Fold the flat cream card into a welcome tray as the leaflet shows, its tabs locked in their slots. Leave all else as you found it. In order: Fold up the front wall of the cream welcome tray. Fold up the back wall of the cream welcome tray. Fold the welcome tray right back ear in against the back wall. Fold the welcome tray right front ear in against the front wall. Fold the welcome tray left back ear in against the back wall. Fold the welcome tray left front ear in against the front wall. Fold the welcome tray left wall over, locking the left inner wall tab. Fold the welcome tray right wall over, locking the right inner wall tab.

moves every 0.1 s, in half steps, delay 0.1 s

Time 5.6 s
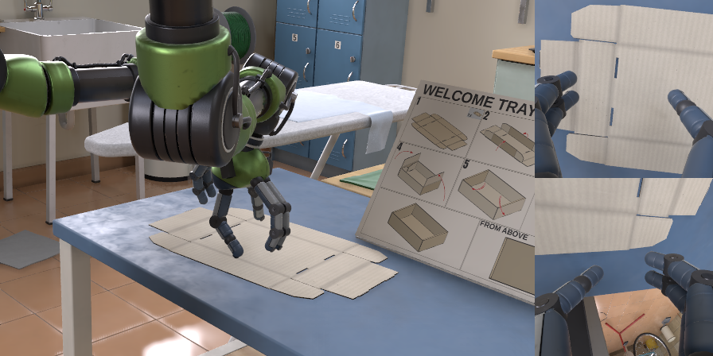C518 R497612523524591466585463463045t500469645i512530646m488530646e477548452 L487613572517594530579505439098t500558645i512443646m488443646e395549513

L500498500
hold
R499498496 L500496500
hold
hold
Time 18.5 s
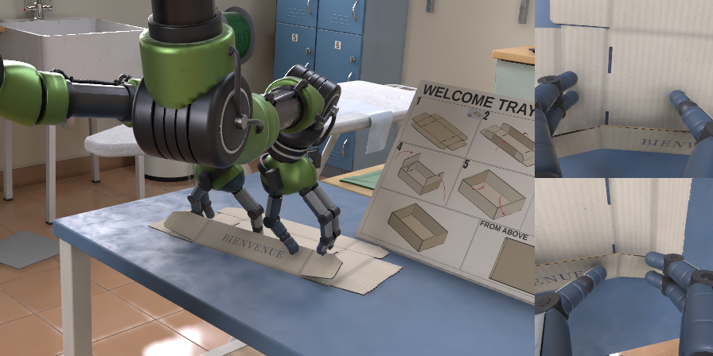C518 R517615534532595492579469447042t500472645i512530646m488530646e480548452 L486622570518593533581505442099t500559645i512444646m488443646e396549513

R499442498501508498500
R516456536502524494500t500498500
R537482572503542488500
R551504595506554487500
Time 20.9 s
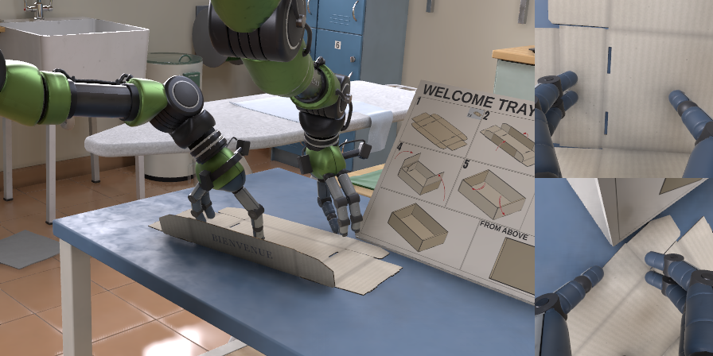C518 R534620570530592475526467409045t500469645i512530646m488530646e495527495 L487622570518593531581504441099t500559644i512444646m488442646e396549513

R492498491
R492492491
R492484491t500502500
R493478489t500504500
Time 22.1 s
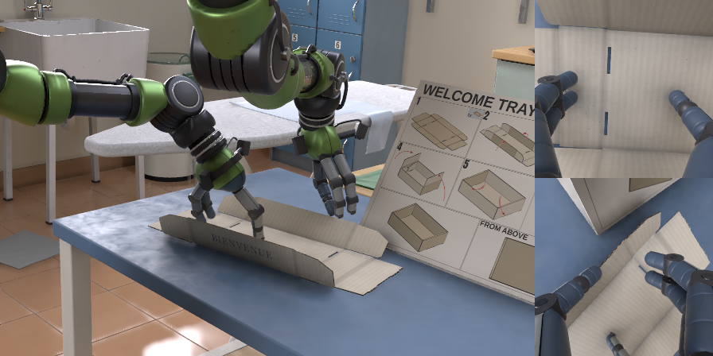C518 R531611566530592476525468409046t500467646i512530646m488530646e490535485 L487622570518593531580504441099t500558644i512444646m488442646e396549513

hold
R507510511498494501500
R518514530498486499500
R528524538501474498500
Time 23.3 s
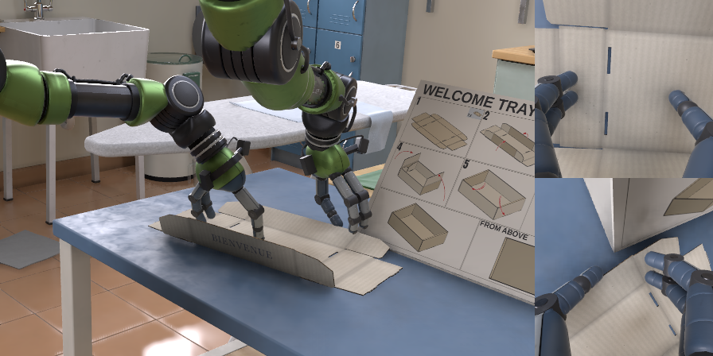C518 R536618569537592486544470416046t500468645i512530646m488530646e493533487 L487622570518593531580504441099t500558644i512444646m488442646e396549513

R483476445499488502500
R483488445499468502500t500504500
R488496450499450502500t500505500
R487504452499452502500t500505499
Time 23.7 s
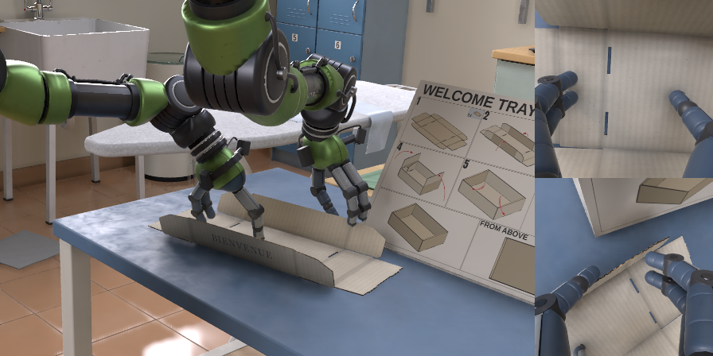C518 R534612562537592490551471419048t500466646i512530646m488530646e489540475 L487622570518593531580504441099t500559644i512444646m488442646e396549513

R483512451499464502500
R478520454499480502500
R479526458t500503500
R482526470
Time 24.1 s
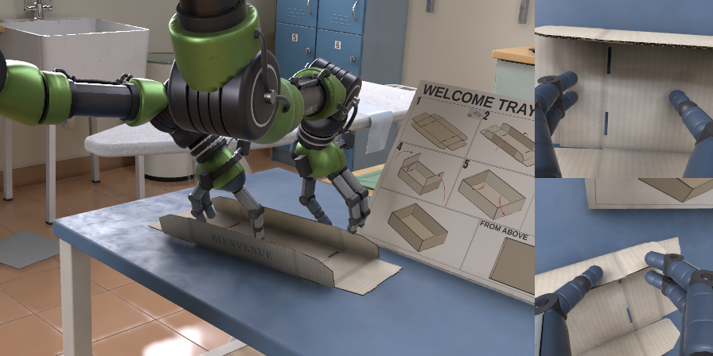C518 R531614554538593499569472433045t500469645i512530646m488530646e486544465 L487622570518593531580504441099t500559644i512444646m488442646e396549513

R491520481
R509500498498506506500
R530480513499514510500
R552468522503530520500t500500501
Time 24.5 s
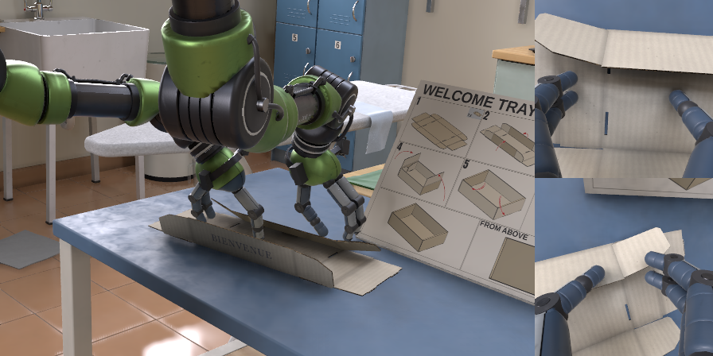C518 R530615552537593501569473433043t500470645i512530646m488530646e485545462 L487622570518593531580504440099t500559644i512444646m488442646e396548513

R565464528509546526500
R571474519512556531500t500499500
R574484510512560531500
R580504497509560526500t500499499
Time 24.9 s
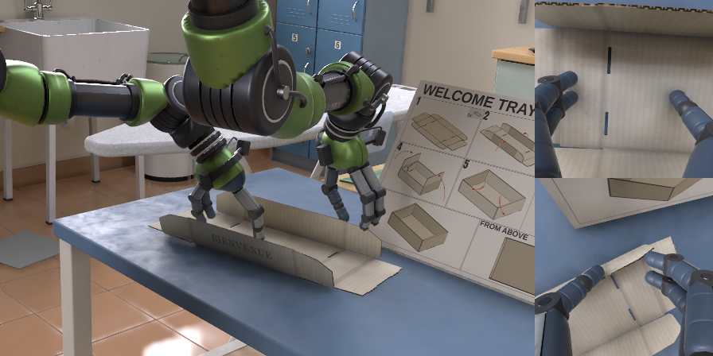C518 R539610555523597497554485417044t500470646i512530646m488530646e492542469 L487622570518593531580504440099t500559644i512444646m488442646e396549513

R578526484506554521500
R554550474505538512500t500499500
R524562468503522505500
R494554463
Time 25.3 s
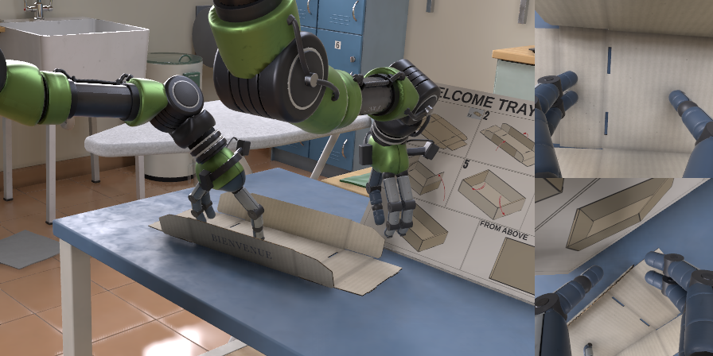C518 R552613553508600497526495403045t500469645i512530646m488530646e500539471 L487622570518593531580504440099t500559644i512444646m488442646e396549513

R478538456500500500500
R469518451501492498500
R463506449501482498500
R455500455502470494500
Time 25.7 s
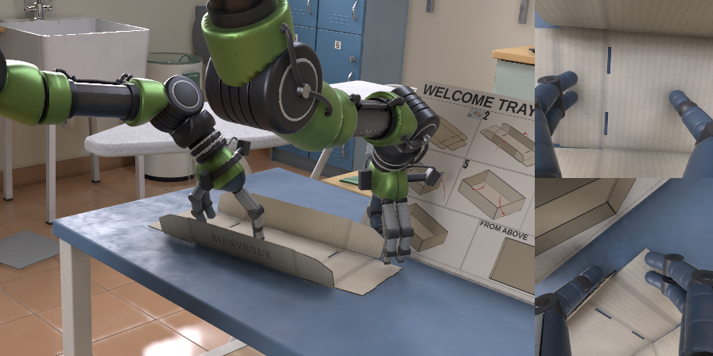C518 R549621546508600497523495403045t500468646i512530646m488530646e496542466 L487622570518593531580504440099t500558644i512444646m488442646e396549513

R447498468503458490500
R439498486505450489500
R438498505506448487500
R444496527506450487500
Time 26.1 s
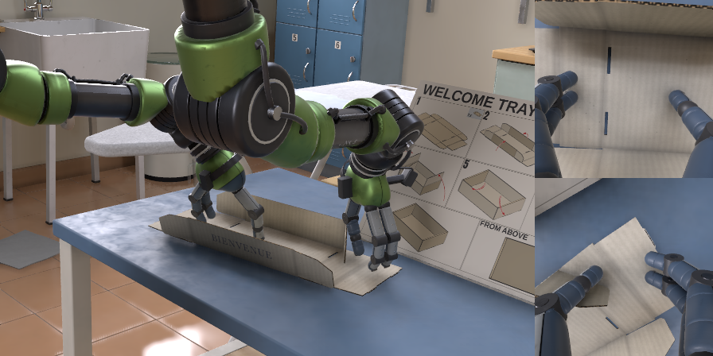C518 R541620539513599502544496410045t500468646i512530646m488530646e489546457 L487622570518593531580504440099t500558644i512444646m488442646e396549513

R454496541504452487500
R467496555504454487500
R478498560502454488500
R491500566499458489500
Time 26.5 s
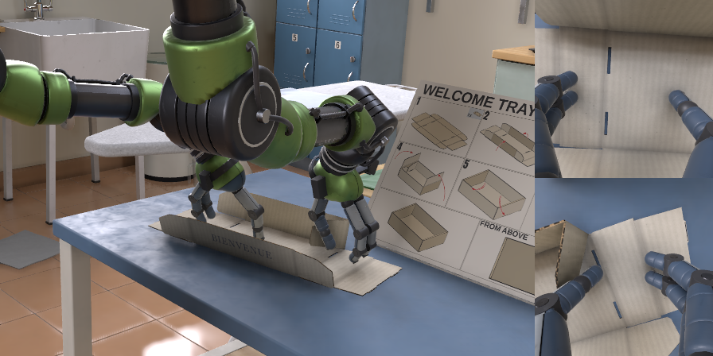C518 R532619545520598510568493427045t500468646i512530646m488530646e486546457 L487622570518593531580504440099t500558644i512444646m488442646e396549513

R498504562498462491500
R501504544499474496500
hold
R500500506
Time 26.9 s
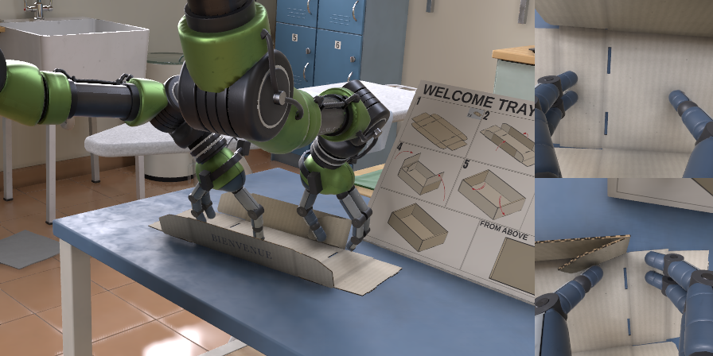C518 R531620556523596514583489445045t500469646i512530646m488530646e490543466 L487622570518593531580504440099t500558644i512444646m488442646e396549513

R499500502500500500500
hold
R501498496
R505482476
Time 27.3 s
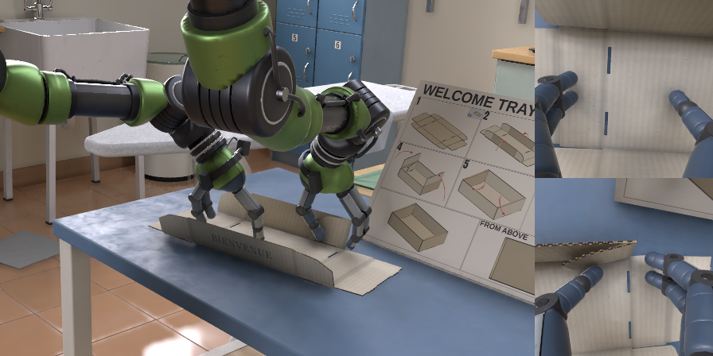C518 R531620556523596515584489447045t500469646i512530646m488530646e491543467 L487622570518593531580504440099t500558644i512444646m488442646e396549513

R508464452
R512446439498500499500
R513436435496496499500
R506438423488484497500
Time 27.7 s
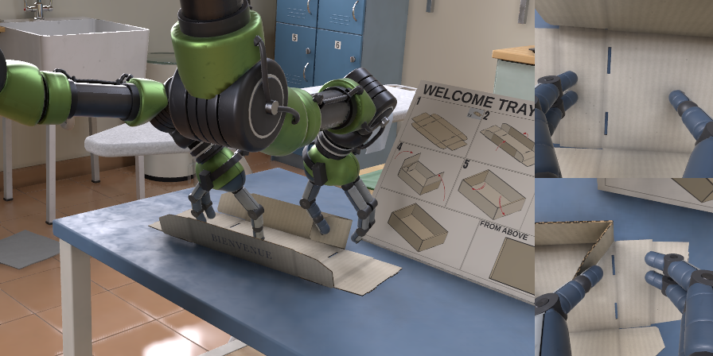C518 R532613549523596515584488447045t500469646i512530646m488530646e488545461 L487622570518593531580504440099t500558644i512444646m488442646e396549513

R493450406481472492500
R477470389480466490500
R466488381484464491500
R463506380490466493500
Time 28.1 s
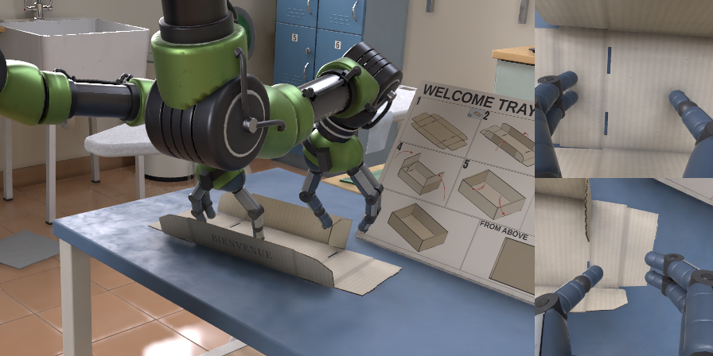C518 R530604531525596510590480462045t500469646i512530646m488530646e483548451 L487622570518593531580504440099t500558644i512444646m488442646e396549513

R467518388493468494500
R478542412495478496500
R494562444
R508574479498496499500
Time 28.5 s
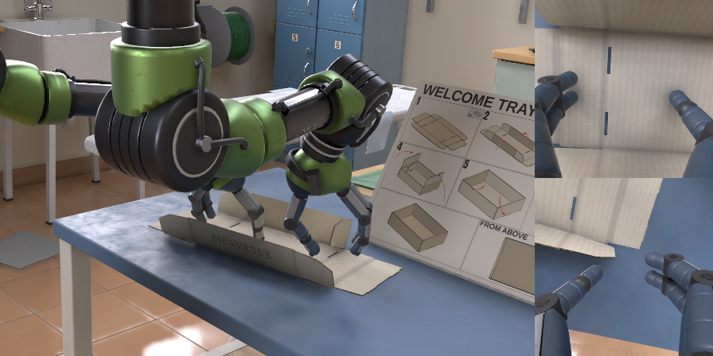C518 R525608513527596511595476479045t500469646i512530646m488530646e473549438 L487622570518593531580504440099t500559644i512444646m488442646e396549513

R520568510
R530548534500502500500
R536526548500504500500
R536508555499508502500
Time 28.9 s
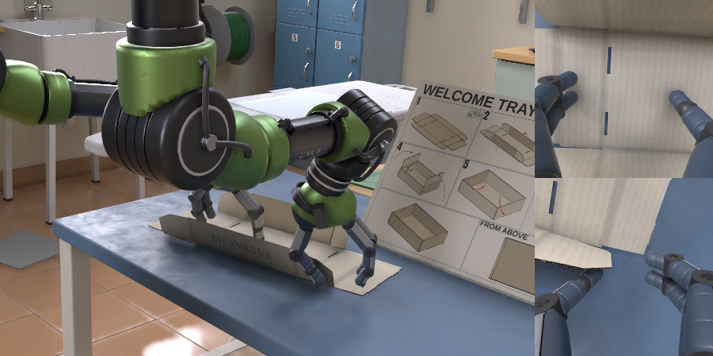C518 R529619515527596511595476479045t500469646i512530646m488530646e474549439 L487622570518593531580504440099t500559644i512444646m488442646e396549513

R530498559499514504500
R519496562496522507500
R503496566493526508500
R486498562493528510500
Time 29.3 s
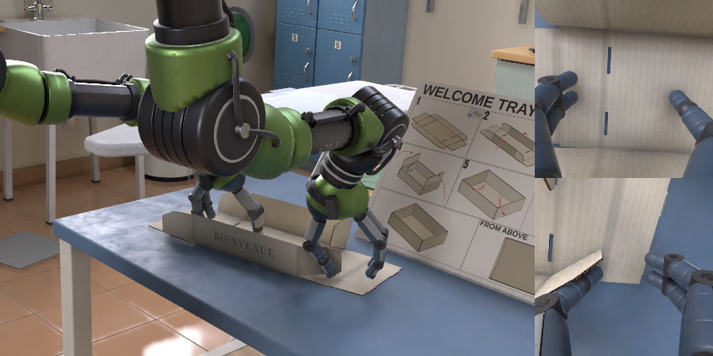C518 R533619525525597507593478470045t500469646i512530646m488530646e482548448 L487622570518593531580504440099t500558644i512444646m488442646e396549513

R470498558493528510500
R454500549491530508500t500497500
R444498533491530508500t500498500
R438498513491530508500t500498500
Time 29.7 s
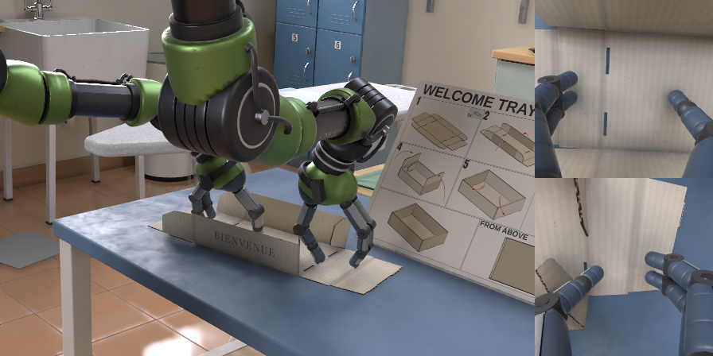C518 R528619534520598498588481456045t500469645i512530646m488530646e486547456 L487622571518593531580504440098t500558644i512444646m488441646e396549513

R437500500494528507500
R439504488496524505500
R447506482499520504500t500501500
R486490492499512502500t500501500
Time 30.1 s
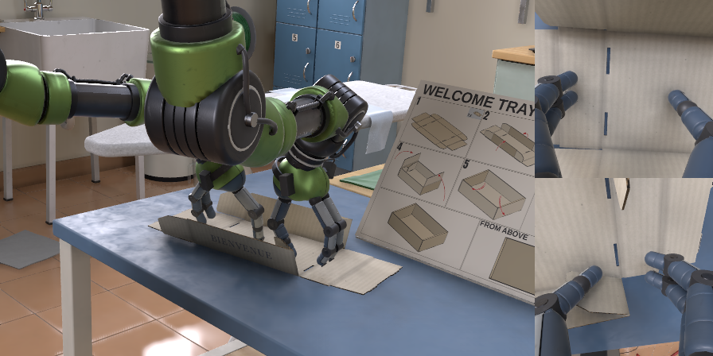C518 R516619534516598492580482443046t500468645i512530646m488530646e482547454 L487622571518593531580504440098t500558644i512444646m488442646e396549513

R529470507
R557450511
R561440512501496498500
R547442524502476492500
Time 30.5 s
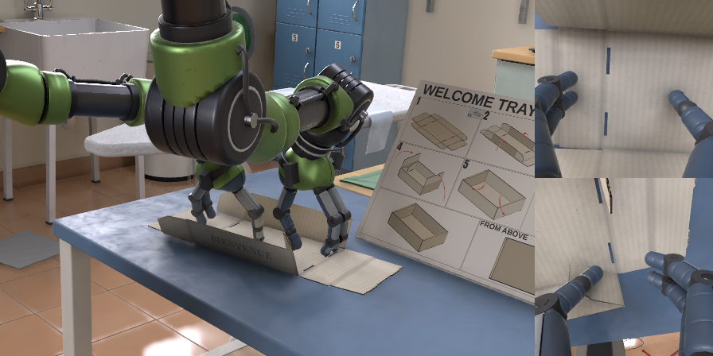C518 R521613534515599491578483440045t500468645i512530646m488530646e482547454 L487622571518593531580504440098t500558644i512444646m488442646e396549513

R531448543506454487500
R520458558507440483500
R513466560507438483500
R508478544503456488500
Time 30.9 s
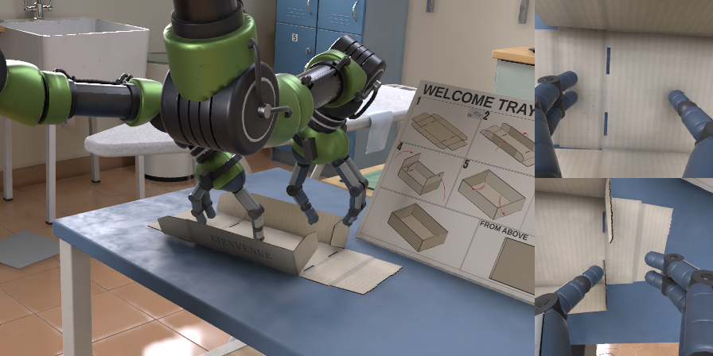C518 R526604541524597500590478462045t500468645i512530646m488530646e486546459 L487622571518593531580504440098t500558644i512444646m488442646e396549513

R504490522502476494500
R502498507
hold
hold
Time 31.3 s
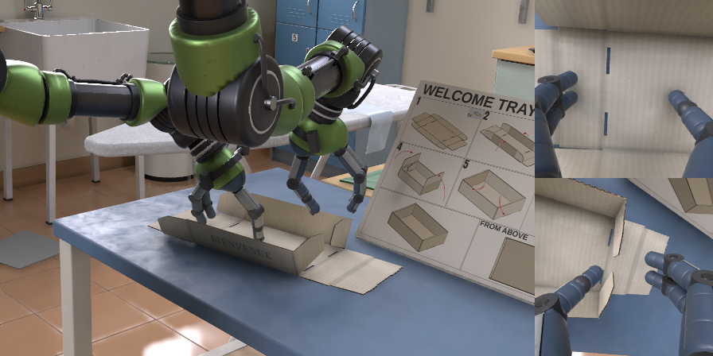C518 R527602546527596505594475475045t500468645i512530646m488530646e487545463 L487622571518593531580504440098t500558644i512444646m488442646e396549513

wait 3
R502502501
hold
hold
R502500501
hold
hold
Rt500506500i500517501m500493502
Rm500484496
Ri500517500m500484496
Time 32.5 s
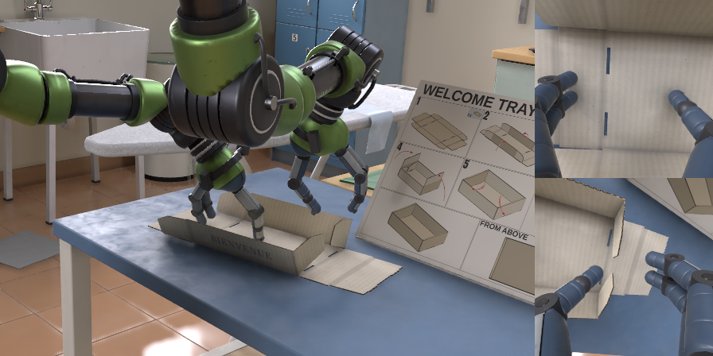C518 R527602546527596505594475475045t500470645i512534647m488529647e487545463 L487622571518593531580504440098t500558644i512444646m488442646e396549513

Ri500512499m500484495
Rm500485494
Rm500486493
Rm500486492
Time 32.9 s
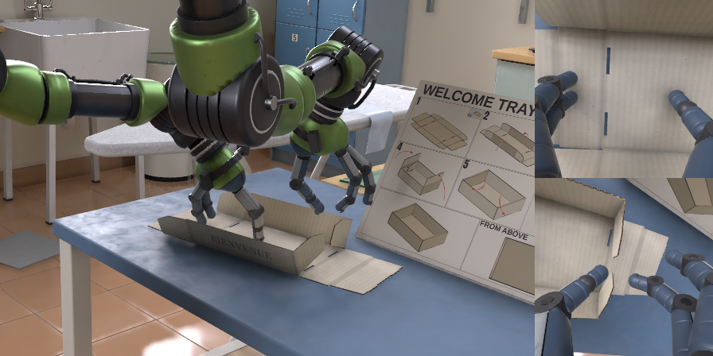C518 R527602546527596505594475475040t500474645i512552647m488509642e487545463 L487622571518593531580504440098t500558644i512444646m488442646e396549513

Rm500487492
Rm500487491
Rm500488490
Rm500489490
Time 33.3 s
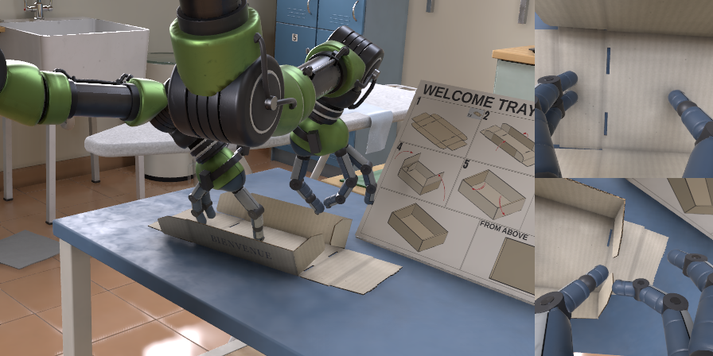C518 R527602546527596505594475475032t500474645i512554647m488493631e487545463 L487622571518593531580504440098t500558644i512444646m488442646e396549513

Rm500490489
Rm500492490
R500502506500498500500m500495492
R494510534497482497500m500498493
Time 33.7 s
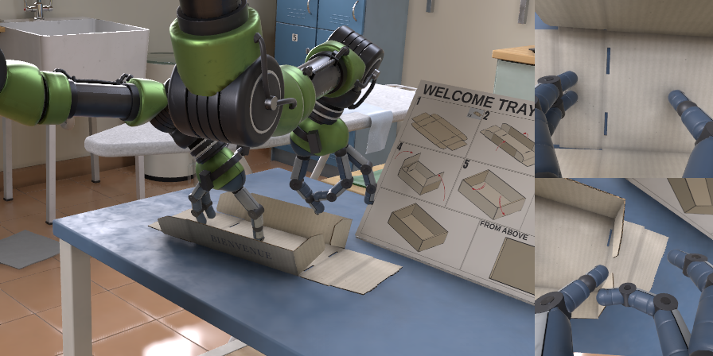C518 R527602546527596505594475475026t500474645i512554647m488480619e487545463 L487622571518593531580504440098t500558644i512444646m488442646e396549513

R491522566493464494500m500499494
R487532586492454493500m500499494
R485538585493454496500m500500494
R486548561495468496500m500500495
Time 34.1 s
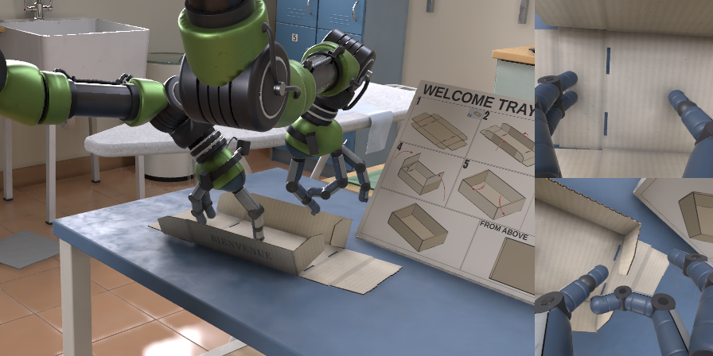C518 R526605555529596507596472492024t500474645i512554647m488477610e490541472 L487622571518593531580504440098t500558644i512444646m488442646e396549513

R488558532498482499500m500500495
R487556502m500500495
R484548485m500500495
R482536476m500501495
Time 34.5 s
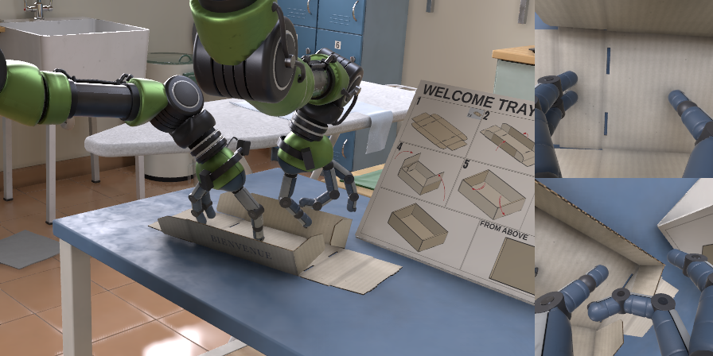C518 R524614562529595509595471507024t500474645i512554647m488477604e492536482 L487622571518593531580504440098t500558644i512444646m488442646e396549513

R483530474m500501495
R487526481
R495524490m500500499
R499524498i500499501
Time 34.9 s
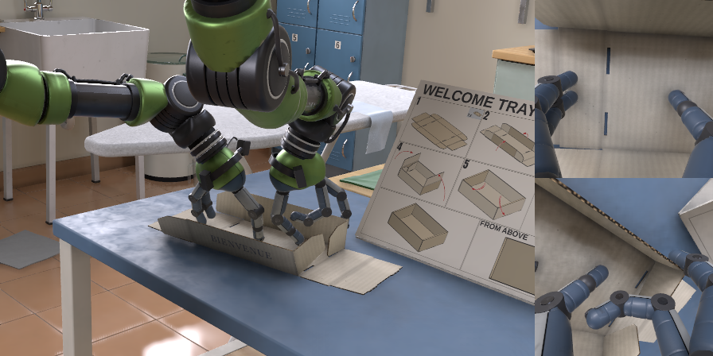C518 R521620558529595509595471507025t500474645i512555646m488478597e490539478 L487622571518593531580504440098t500558644i512444646m488442646e396549513

R501528498i500498501 L491524495
R503528497t500496502i500497501 L491496495
Rt500492504i500496501 L493468496
Rt500490505i500496500 L496462499t500498501
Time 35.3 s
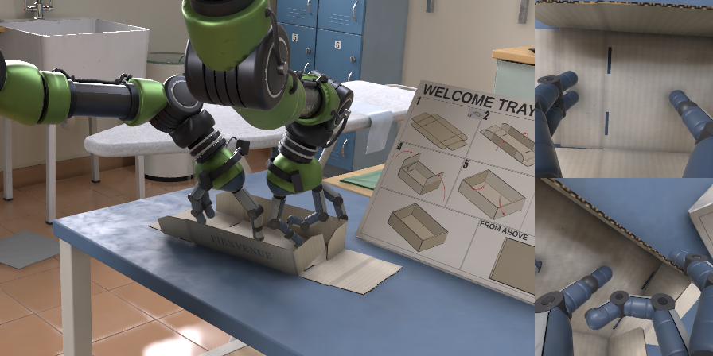C518 R519622558527596509596472507020t500479643i512554647m488478598e490538479 L486622570518593531580505441099t500559645i512444646m488443647e396548513

Rt500489505 Lt500500501
Rt500487505i500498499 L502492501t500501500
hold
hold
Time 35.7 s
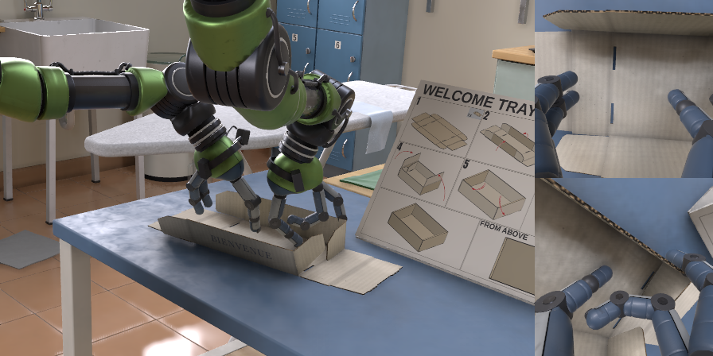C518 R520621558527596509596473507019t500479644i512552647m488478598e490538479 L485617570515593532580508440097t500558646i512444646m488443647e395549512

hold
Rt500494502i500503501
Rt500490503i500506501
Rt500486504i500507501 L504504501
Rt500483504i500505500
